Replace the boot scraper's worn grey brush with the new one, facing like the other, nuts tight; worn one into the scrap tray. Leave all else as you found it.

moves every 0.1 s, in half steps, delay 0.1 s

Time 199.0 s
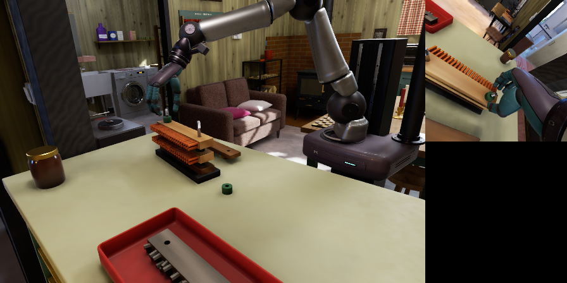C520 R462539447500600500419500441040t515519624i521574625m504574625r488574622l473576609e569470472

R559456423
R571472404
R580486393
R582494390
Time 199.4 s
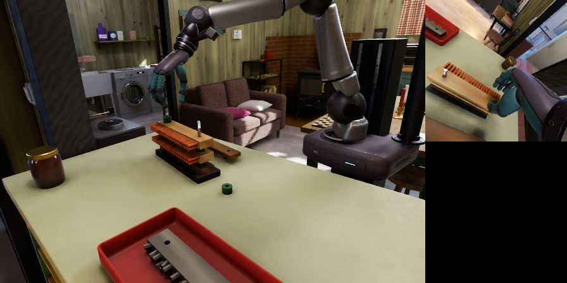C520 R471532433500600500419500441039t515519624i521574625m504574625r488574622l473576609e579466467

R582504390
R583510391
R582524392
R579534396
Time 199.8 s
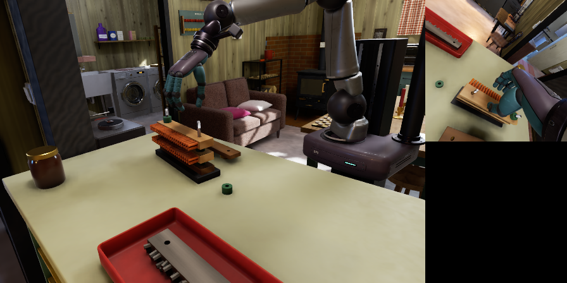C520 R485533414500600500419500441039t515519624i521574625m504574625r488574622l473576609e587464463

R574552400
R570568409
R560588422
R549602436
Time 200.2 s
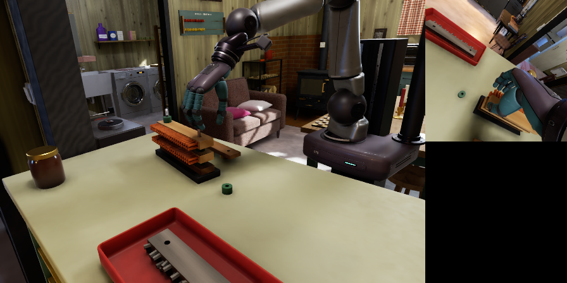C520 R497542397500600500419500441039t515519624i521574625m504574625r488574622l473576609e588464460

R536610454
R524608471
R514588487
R507564497
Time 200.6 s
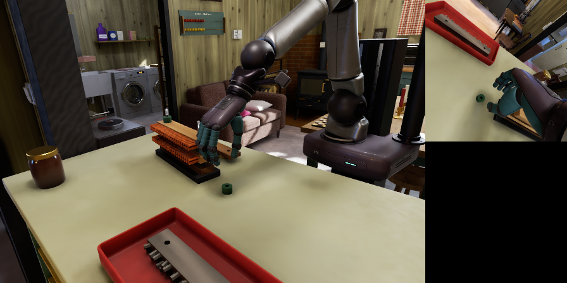C520 R503561388500600500419500441039t515519624i521574625m504574625r488574622l473576609e582466455

R504538500
R503522501
R501510502
hold
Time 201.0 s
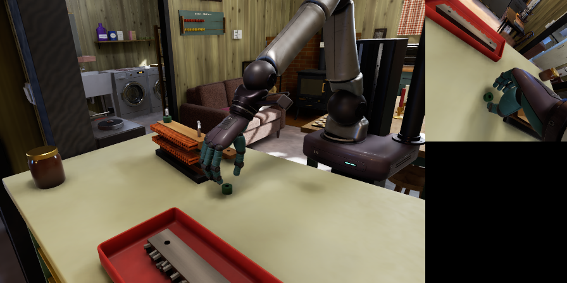C520 R503568388500600500419500441039t515519624i521574625m504574625r488574622l473576609e580467453

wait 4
R499498503
hold
hold
hold
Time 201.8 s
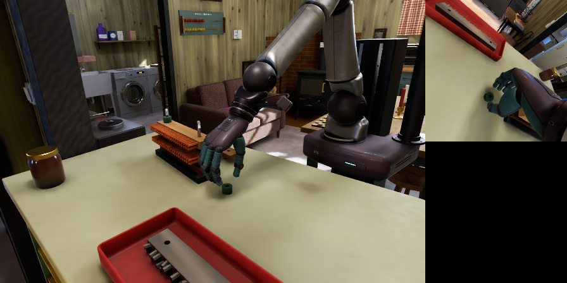C520 R503568388500600500419500441039t515519624i521574625m504574625r488574622l473576609e580467453

R501506502t500501500r500499500l500499500
R502512504t501506499i500498500m500499500
R502526504t500501500i500501500m499500500
R500532504t500504500i500498500m500498500
R499532503t500498500i500499500m500499500
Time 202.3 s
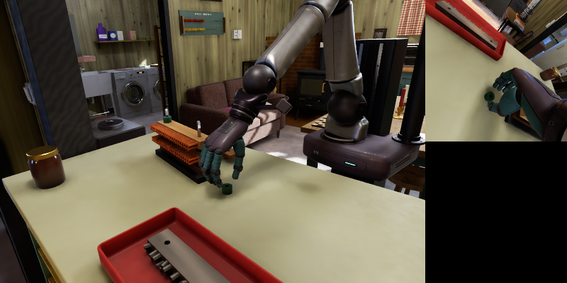C520 R503571388500600500419500441036t515522624i521574625m504573625r488573622l473576609e578467452

R499524503498500501500i500499500
Rt500498500m500501500
hold
hold
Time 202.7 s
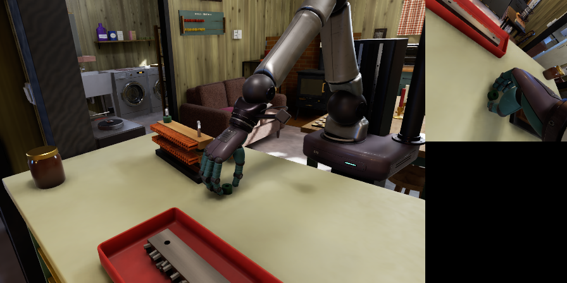C520 R503575388500600500419500441036t515521624i521572625m504573625r488573622l473576609e577468451

R501500502
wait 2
Rt500511500i500489500m500489500r500489500l500489500
Rt500503500i500499500m500499500r500494500l500494500
Rt500503500i500497500m500496500l500498500
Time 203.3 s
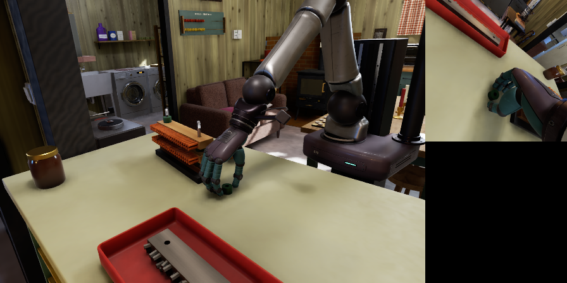C520 R503575388500600500419500441027t515526624i521567625m504568626r488568622l472570610e577468451

Rt500503500i500495500m500495500r500496500l500496500
Rt500503500i500496500m500495500
Rt500504500i500495500m500495500
Rt500501500i500499500m500499500r500495500l500495500
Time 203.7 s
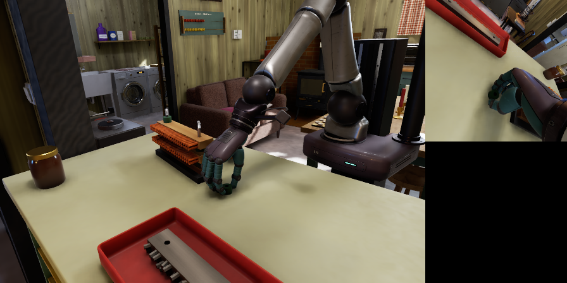C520 R503575388500600500419500441021t515528624i521565625m504564626r488563622l472565610e577468451

Rt501505499i500496499m500499499
Rt501506498m500499499
Rt501508498i500495499m500497499r500497500l500497500
R501496502
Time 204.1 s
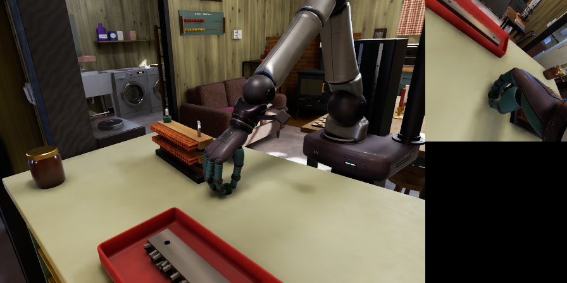C520 R503575388500600500419500441019t515529624i521564625m504563625r488559622l472561610e577468451

R501490502t500508498i499494498
R501478502t501509498i499494498m500497499
R502462504t501510498
R500438504
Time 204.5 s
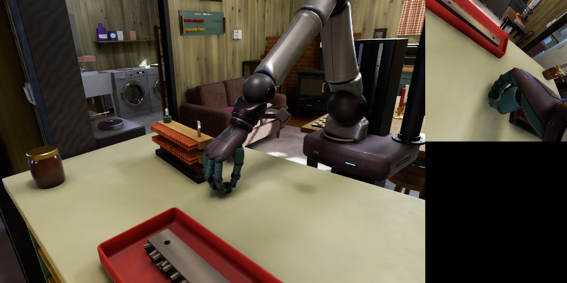C520 R503573388500600500419500441018t515530624i521563625m504562625r488557622l472559610e578467452

R498410505i500494498
R497386508t501510497i500493498
R493372514
R486368522
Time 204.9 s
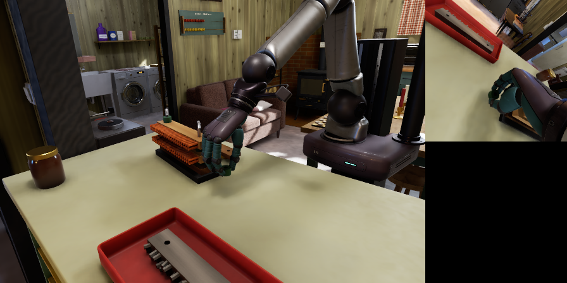C520 R502558389500600500419499441018t515530624i522563625m504563625r488557622l472559610e585465457

R478372533t501511497m500496499
R466386549
R457408567t501512497i499493498
R448438580m501495498
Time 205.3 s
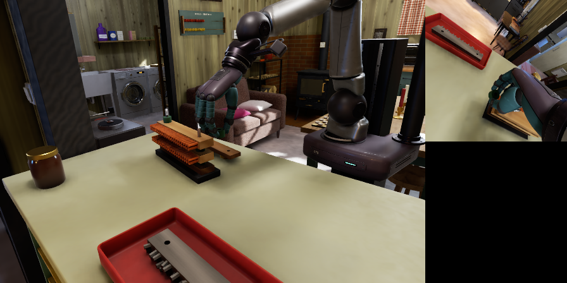C520 R498537395500600500419499441017t515531624i522562625m503563626r488557622l472559610e591463461

R442472588
R449498578
R462516556
R480522532
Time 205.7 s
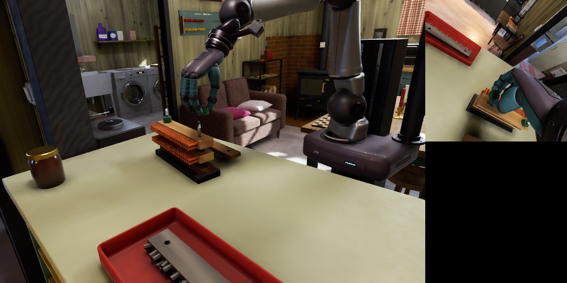C520 R489532409500600500419500441017t515531624i521562625m504563626r488557622l472559610e588464463

R492520515
R499512507
Rt500510497
hold
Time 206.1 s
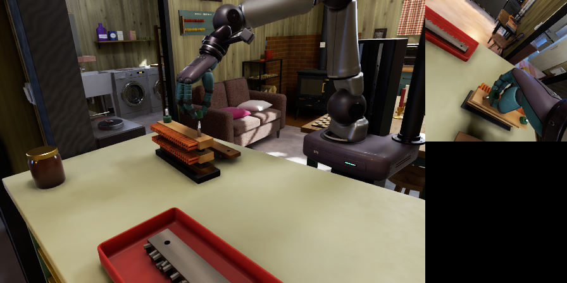C520 R487535411500600500419500441017t515531624i521562625m504563626r488557622l472559610e587464463

R503500501
hold
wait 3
R502502499
R503504496
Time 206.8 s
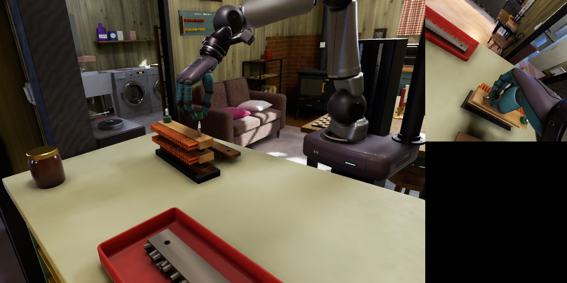C520 R487535411500600500419500441017t515531624i521562625m504563626r488557622l472559610e587464463

R503508496
R502508499
R501508502
R502506504
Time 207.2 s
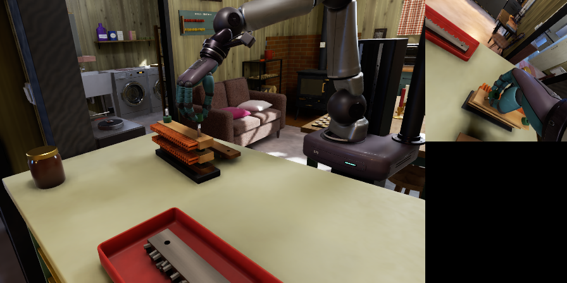C520 R487537410500600500419500441017t515531624i521562625m504563626r488557622l472559610e587464463

hold
hold
hold
R501502502
R502506504
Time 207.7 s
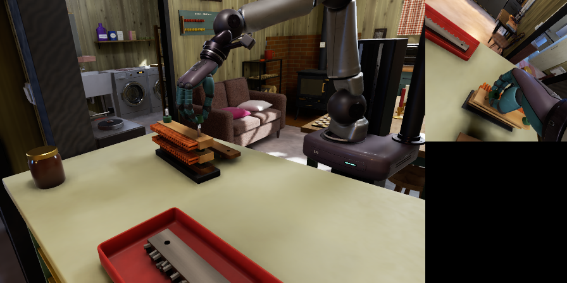C520 R487538411500600500419500441017t515531624i521562625m504563626r488557622l472559610e587464463

R502514504
R504518503
R503520501
R503518501
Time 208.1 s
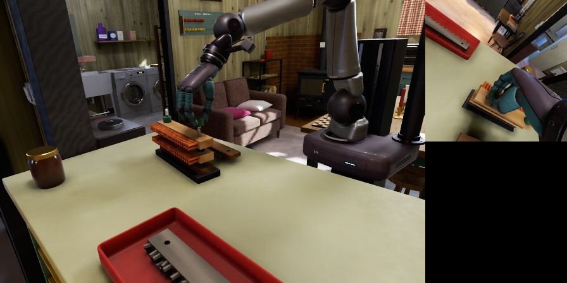C520 R487541411500600500419500441017t515531624i521562625m504563626r488557622l472559610e586464463

R501512502
hold
hold
hold
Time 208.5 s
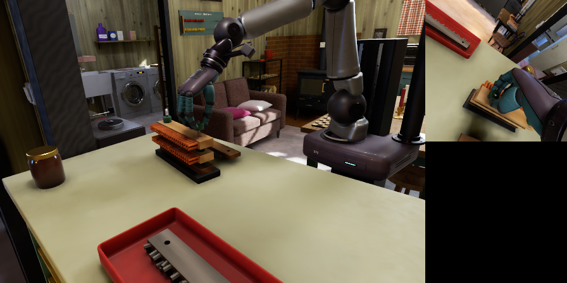C520 R487542411500600500419500441017t515531624i521562625m504563626r488557622l472559610e585464462

R503504501501500502500
R503508501502500504500
R503516501
R503522501
R502524504
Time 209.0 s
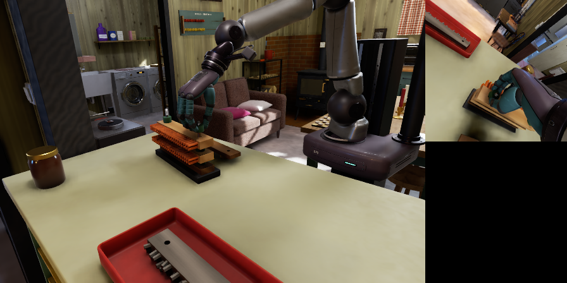C520 R487545411498600501419499441017t515531624i521562625m504563626r488557622l472559610e585464462

R501518502
R501510502
hold
hold
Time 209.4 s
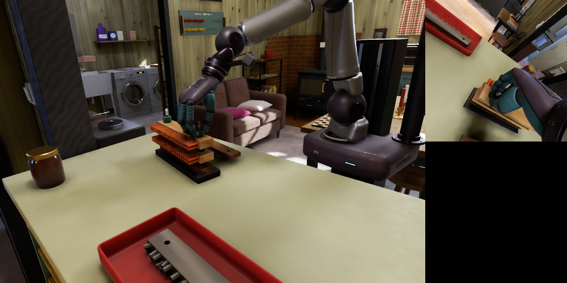C520 R487547410498600501419499441017t515531624i521562625m504563625r488557622l472559610e584465462

hold
Rt500506499i500497500m500497499
Rt501500500i500499500m500499500
R502498504t500498500i500502500m500502500r500502500l500502500
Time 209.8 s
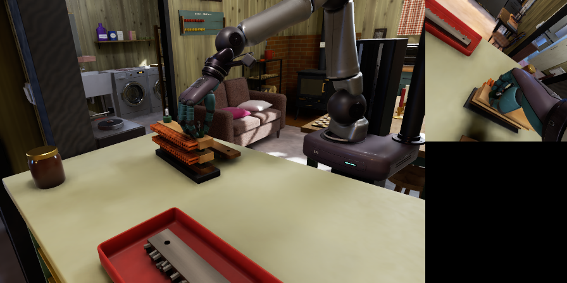C520 R487547410498600501419499441018t515530624i521562626m504563626r488557622l472559610e584465462

R502496504t500496500i500504500m500505500r500505500l500505500
R504486503t500490500i500511500m500511500r500516500l500515500
R503472501t500482500i500519500m500517500r500522500l500521500
R501448502t500485500m500515500r500517500
